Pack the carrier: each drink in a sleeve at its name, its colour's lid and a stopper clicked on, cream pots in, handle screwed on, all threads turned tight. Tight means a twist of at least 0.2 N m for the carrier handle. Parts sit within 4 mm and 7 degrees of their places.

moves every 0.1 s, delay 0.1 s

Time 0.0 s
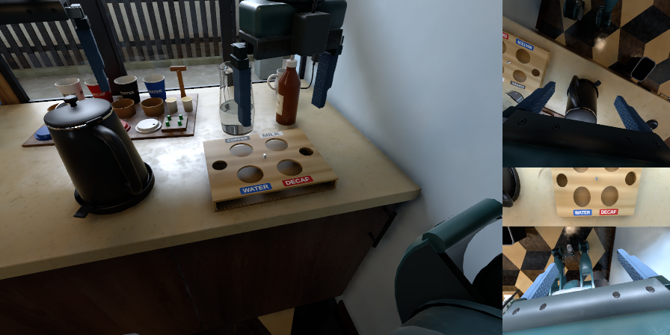C541 R510539326501600500590499544110e584497314 L436532322499600499411499455110e407491254 E474541

hold
R500498500 L500498500
R500492500e500492500 L500492500e500492500
R500485500e500484500 L500485500e500484500
R500478500e500479500 L500478500e500479500
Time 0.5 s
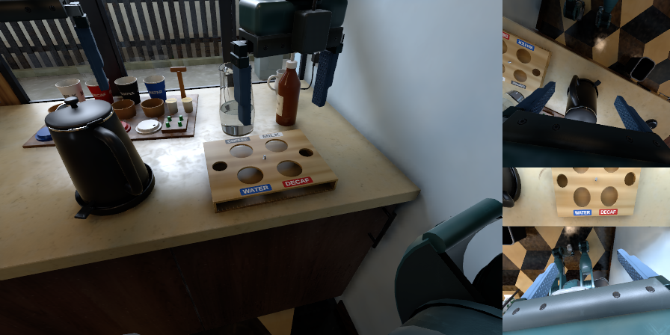C541 R510539326501600500590499544110e584498314 L436532322499600499411499455110e407492254 E474541

R500474500e499478500 L500474500e502478500
R500475500e499478500 L500475500e501478500
R500478500e500478500 L500477500e500478500
R500479500e500478500 L500478500e500478500
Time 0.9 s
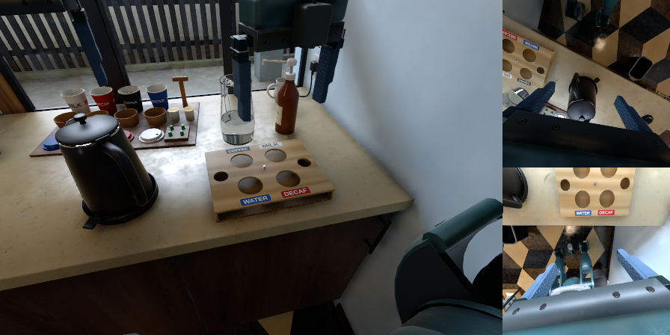C541 R510537326501600500590499544110e583498314 L436531322499600499411499455110e407492254 E474541

R500479500e500478500 L500479500e500478500
R500479500e500478500 L500480500e500479500
R500479500e500479500 L500480500e500479500
R500479500e500479500 L500479500e500479500
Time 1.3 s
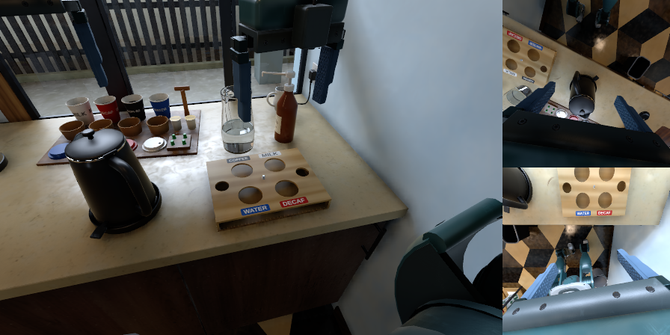C541 R510537326501600500590499544110e583496314 L436531322499600499411499455110e407490254 E474541

R500481500e500480500 L500481500e499479500
R500487500e501482501 L500486500e498482500
R500494500e501490501 Le498490500
hold
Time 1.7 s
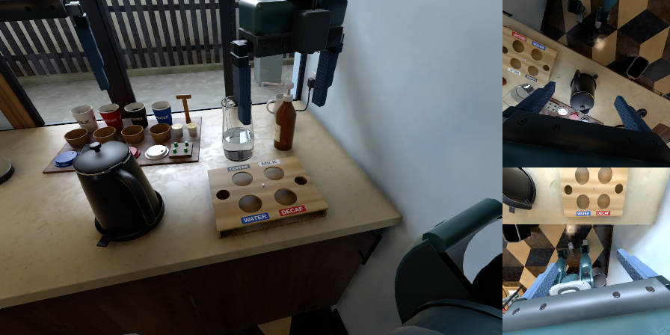C541 R510539326501600500590499544110e584497314 L436533322499600499411499455110e407491254 E474541

hold
hold
hold
hold
B501503493
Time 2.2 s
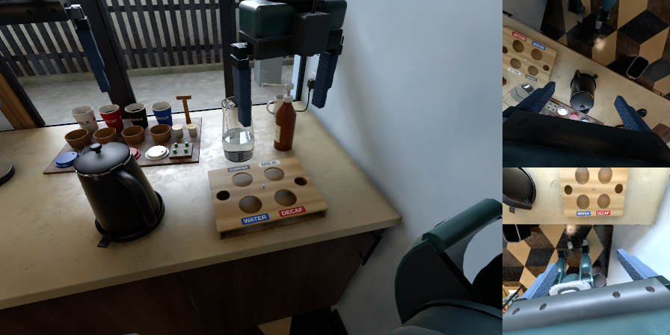C541 R510539326501600500590499544110e584497314 L436533322499600499411499455110e407491254 E474541

B504509478
B508515461
B511520448
B514524438
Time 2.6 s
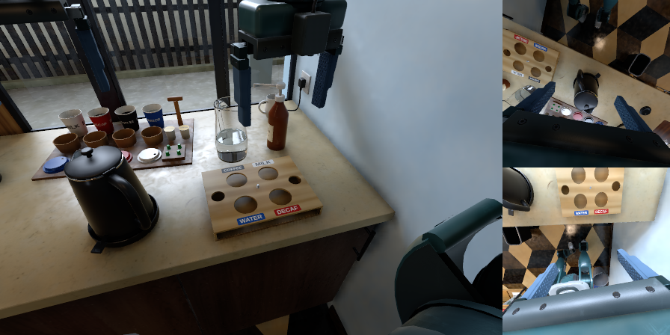C541 R510539326501600500590499544110e584497314 L436532322499600499411499455110e407491254 E474541

B515527431
B515528429
B515527431
B513524439
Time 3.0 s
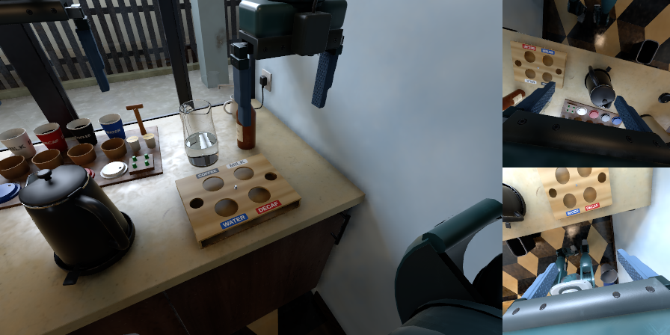C541 R510539326500600500590499544110e584497314 L436532322499600499411499455110e407491254 E474541

B511519450
B507514464
B504507481
B501504490
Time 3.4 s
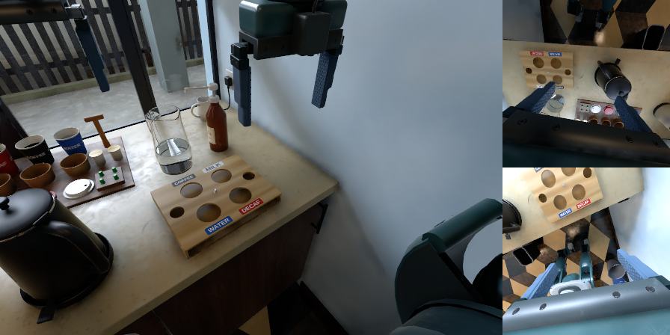C541 R510539326501600500590499544110e584497313 L436533322499600499411499455110e407491254 E474541

B500506485
B500513470
B501520454
B502526441
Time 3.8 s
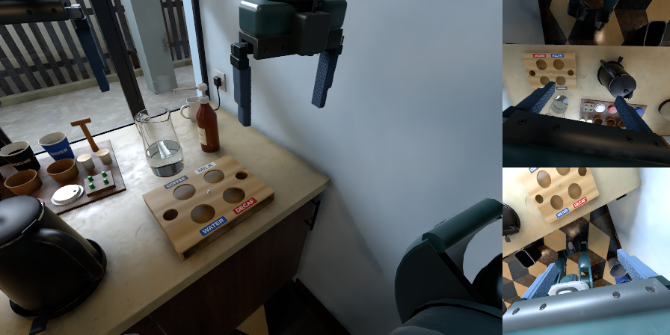C541 R510539326500600500590500544110e583497314 L436532322499600499411499455110e407491254 E474541

B503530433
B503531429
B503530429
B503528434
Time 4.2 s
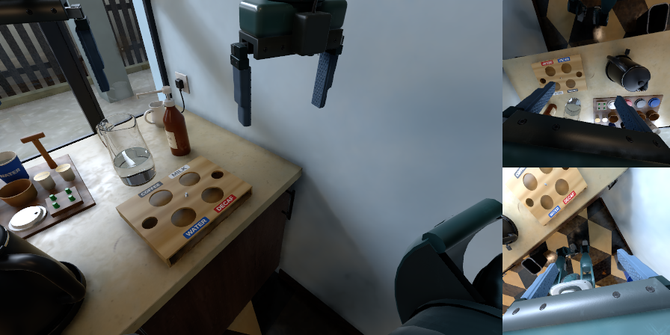C541 R510539326501600500590499544110e585497311 L436533322499600499411499455110e406491256 E474541

B503525443
B502519457
B501512472
B500505487
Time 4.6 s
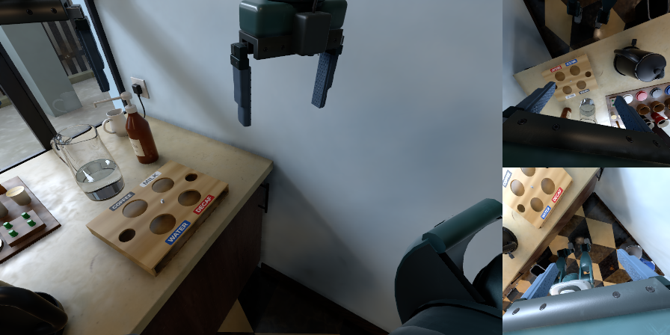C541 R510539326501600500590499544110e584497313 L436533322499600499411499455110e407491255 E474541

B498504490
B496508479
B494516461
B492522446
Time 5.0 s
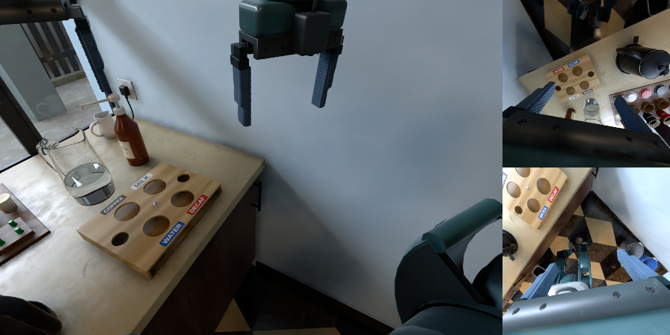C541 R510539326501600500590500544110e584497311 L436533322499600499411499455110e407491255 E474541

B491527436
B490530430
B490530430
B490529433
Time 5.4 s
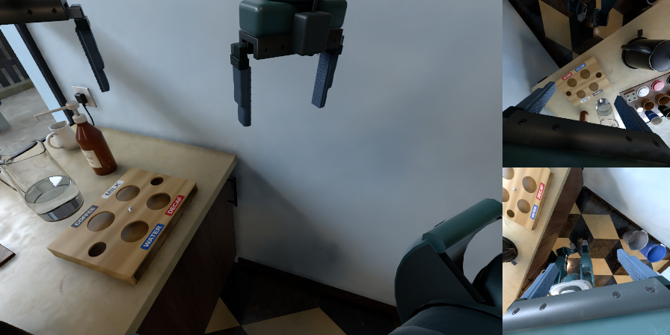C541 R510539326500600500590500544110e585497310 L436532322499600499411499455110e407491255 E474541

B491525440
B493520450
B495514465
B498508482
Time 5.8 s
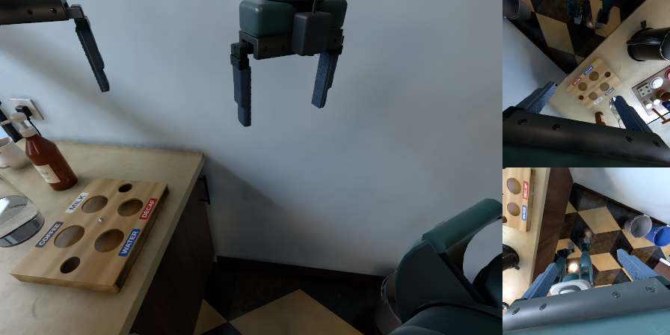C541 R510539326500600500590499544110e584497313 L436532322499600499411499455110e407491255 E474541

hold
hold
hold
hold
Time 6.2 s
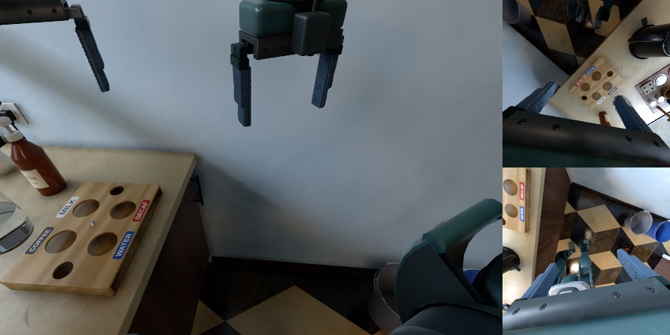C541 R510539326501600500590499544110e584497314 L436533322499600499411499455110e407491254 E474541

hold
hold
hold
hold
E508500
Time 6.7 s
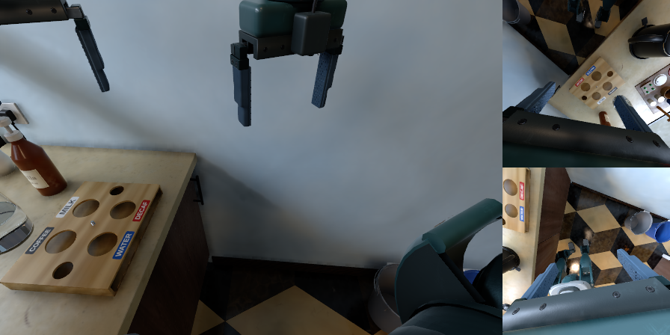C541 R510539326501600500590499544110e584497314 L436532322499600499411499455110e407491254 E474541

E530498
E561496
E594494
E622493
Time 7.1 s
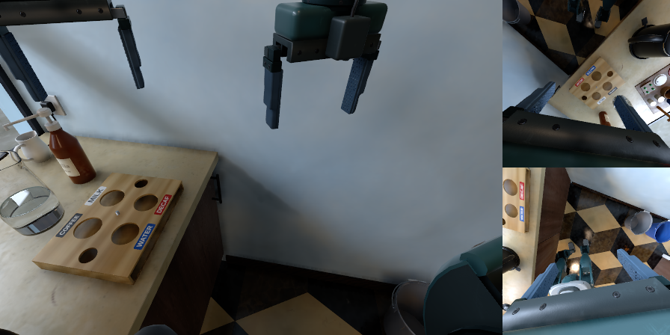C540 R535539319501600500598499519110e603497288 L463533335499600499402499480110e417491277 E489540

E641492
E650491
E647491
E633492
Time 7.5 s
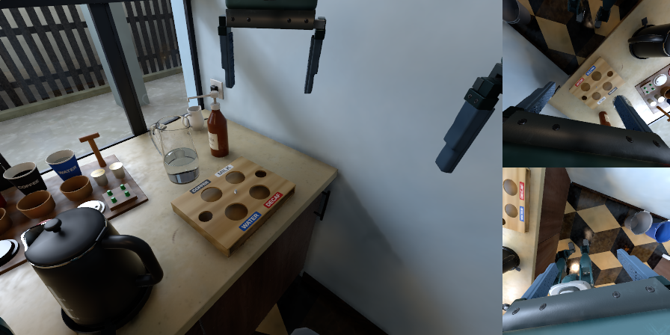C538 R581540281500600500591499458110e619498216 L532534337499600500409499541110e461492316 E525538

E608494
E575496
hold
hold
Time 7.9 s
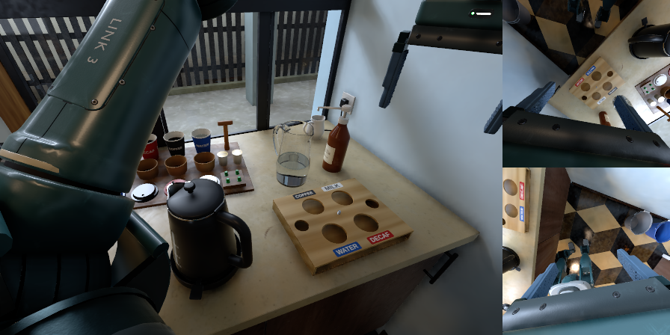C537 R594540254500600500574499432110e609498181 L564534321499600500426499567110e490492324 E543537

hold
hold
hold
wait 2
R500507497 L495503504500499500486
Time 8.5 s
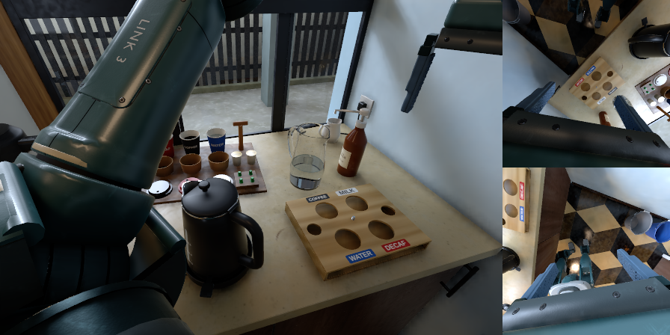C537 R594541252500600500572499431110e608498178 L565534320499600500427499569110e492492324 E544537

R500515493 L488508510500496500500
R499525488 L479514518501492500500
R499534484 L472519525501487500500
R499543480e506522479 L466522530501477500500e464504516
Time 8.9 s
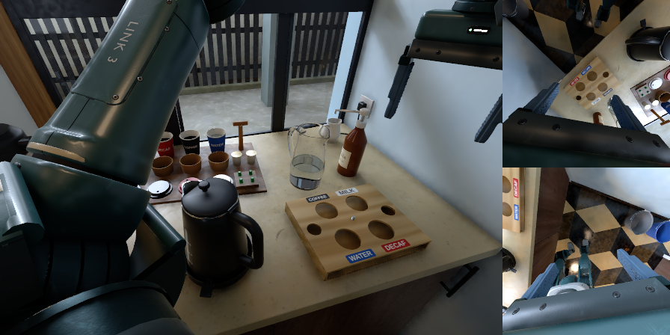C537 R594550247500600500572499431110e611504173 L557539327499600501420498560096e483494330 E544537

R499547478e505524477 L463524532502468500500e461503513
R498549476e504527477 L461525532503463499500e460504511
R498549477e503529478 L462525533503461499500e462506510
R497549478 L462525533502460499500e464507508
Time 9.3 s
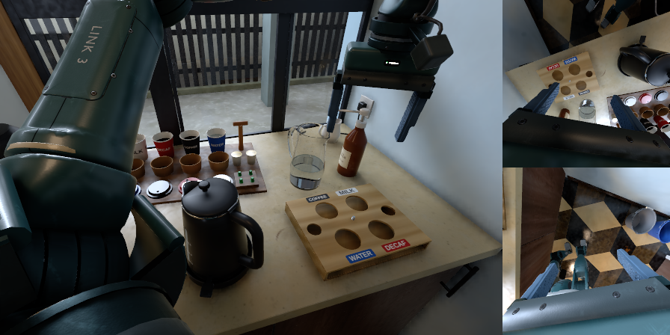C537 R594571237500600500572499431110e613515164 L541550341499600505401498513096e466496335 E544537

R497549479e502535480 L462525533502459498500e464514510
R497549479e500539480 L462525533503459498500e464521511
R497549479e497536480 L462525533503460498500e465527512
R496549479e494531480 L461525533503460498500e466529510
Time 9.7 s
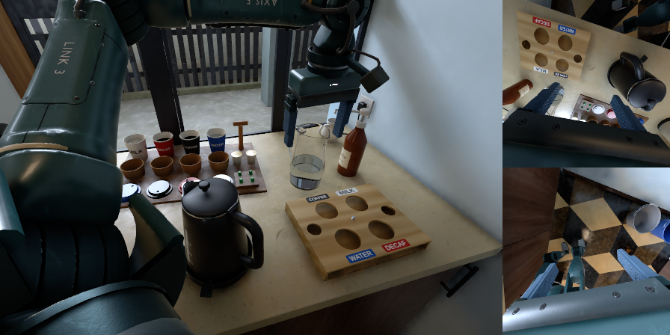C537 R593592228500600500572500431110e612530155 L525561354498600508411502455096e451504339 E544537

R496549480e492527482 L461525533503459497500e467529507
R496549481e491523484 L462526533503459497500e468529504
R496549480e491519486 L462525533503460496500e470529502
R495549480e492515489 L461525534503460496500e471527499
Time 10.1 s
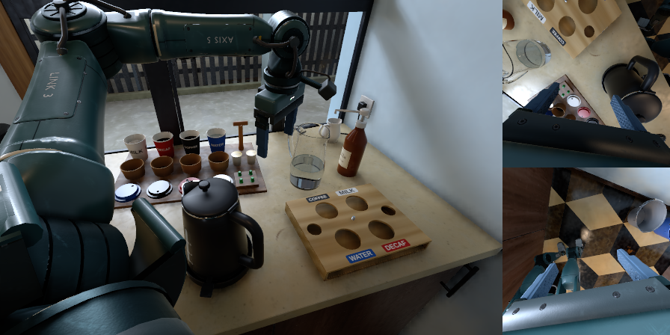C537 R591614220500600500572500431110e609541149 L508571368498599511452509413096e437517341 E544537

R495549480e495511493 L461525533504460496500e472526497
R495549480e498510497 L462525533504460495500e476526497
R495549481e500510501 L462525533504460494500e477520494
R494549482500500499500e503512505 L461525534503460494500e480516493
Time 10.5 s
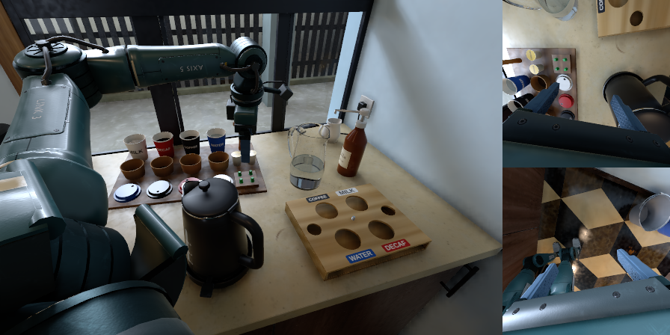C537 R589638211500600500572500431110e608545147 L490583384498599516517516403096e426527339 E544537

R494550481e505514509 L462525533503460494500e483518494
R494550481e505517512 L462525533504460494500
R494550482e505520513 L462525533504460493500
R493550482e505522514 L461525533504460493500
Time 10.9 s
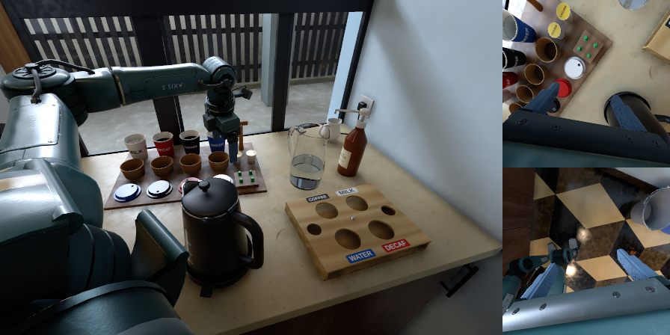C537 R586659203500600500572500431110e610552152 L474594398497598519570516430096e421533337 E544537

R493550482500500500500e502526513 L461525533504461492500
R493550482e500529514 L462525533504461492500
R493549483e498530514 L462524533504461492500
R493550483 L462526533504463492500
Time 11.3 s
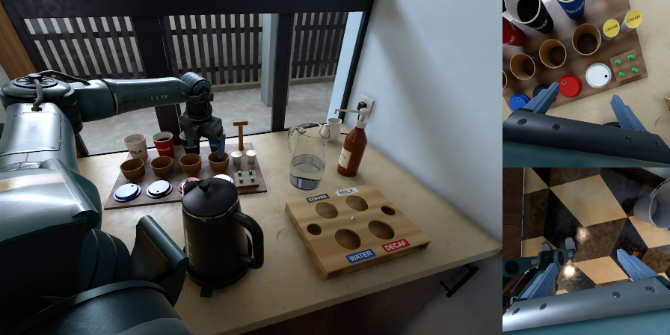C537 R583678197500600500572500431110e610564158 L459604410496597522596510474096e420536336 E544537

R493550483 L464526532504467492500
R493550484e487535509 L468528528503475494500e513511508
R493550484500499500500e478538499 L474528523502484496500
R493550484e469539491 L483524515502491498500
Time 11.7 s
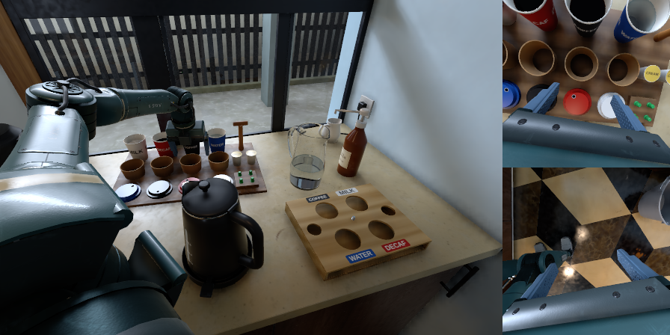C537 R579703190500600500572500431110e605579161 L444617423496597525599501514096e425540340 E544537

R494550483e464539490 L493516508502496499500
R493550482e462537496 L498509502
R492549482e464536505 L500504501500500500500
R493545484e468533513
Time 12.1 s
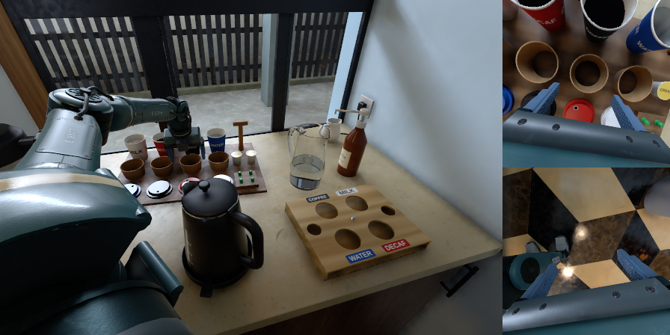C537 R575725183499600501572501430110e589596160 L443620424496597526599500516096e428542341 E544537

R495540487e470530516
R497530490e475523513
R498518493499499499500e481515509
R500509497e490507505
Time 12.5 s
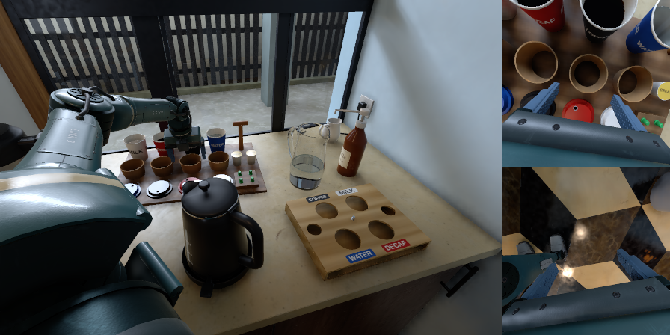C537 R574735179500600500572500431110e579605166 L443620424496597526599500516096e428542341 E544537

R500503499
hold
hold
hold
L500506497
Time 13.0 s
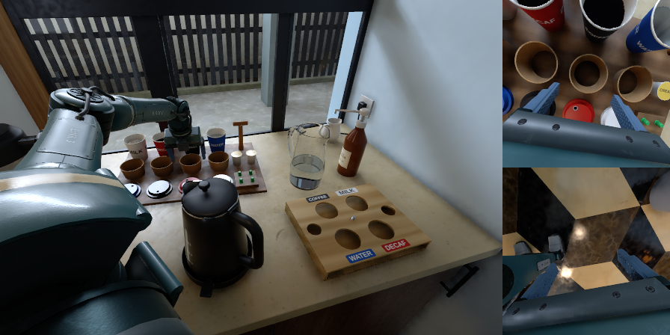C537 R574736179500600500572500431110e578606166 L443620424496597526599500516096e428542341 E544537

L500513494
L499523494
L499529496
L500529498
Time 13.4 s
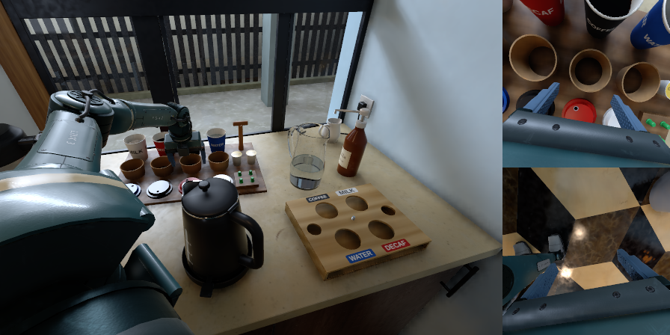C537 R574736179500600500572500431110e578606166 L443629422496597525599500516096e429545341 E544537

L501525500
L500518501
L500513500
L500508500
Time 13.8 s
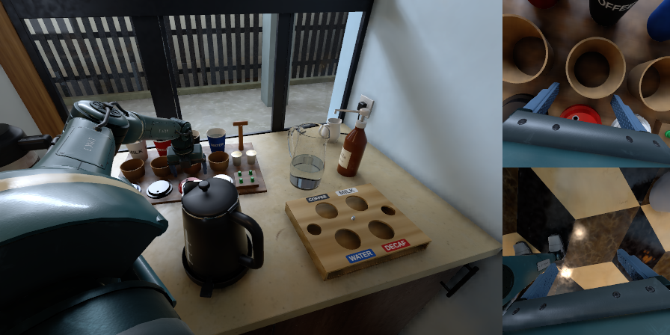C537 R574736179500600500572500431110e578606166 L443637422496597525599500516096e432549343 E544537

L500509500
hold
hold
L502511497
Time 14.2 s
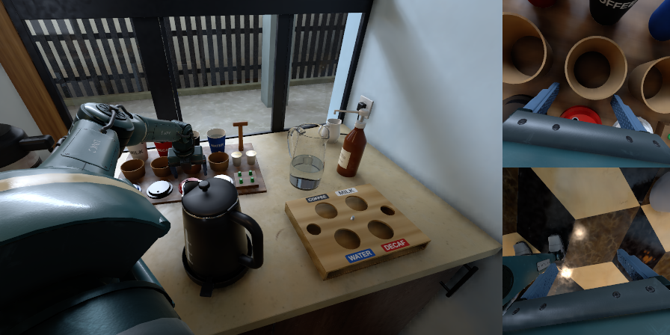C536 R574736180500600500572500431110e578606167 L443637423495596526599501516096e433549344 E544537

L504512493
L506512488
L509513484
L511513480
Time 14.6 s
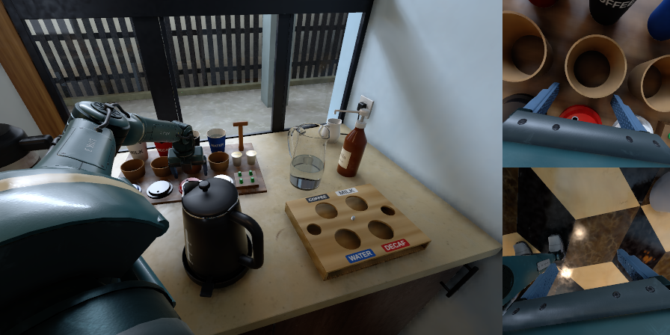C536 R574736179500600500572500431110e578606167 L444637421495596528599501516096e430547342 E544537

L512513478
L511513479
L511513480
L511513479
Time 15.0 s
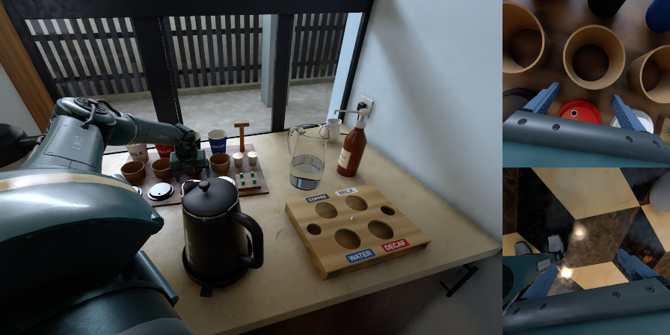C536 R574736179500600500572500431110e578606167 L447637416495596529599501516096e426545340 E544537

L511513478
L510513479
L510513479
L511513477
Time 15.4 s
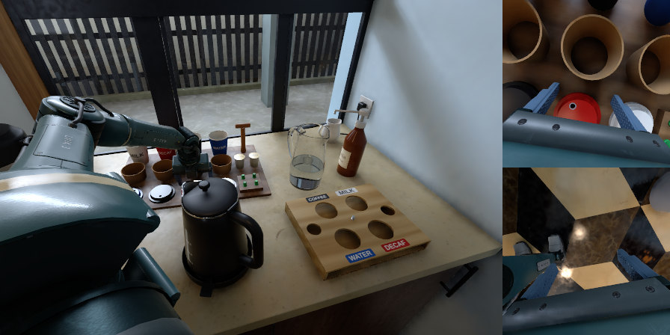C536 R574736179500600500572500431110e578606167 L450637411495596529599501516096e423544339 E544537

L510513478
L509513479
L509513479
L509513479
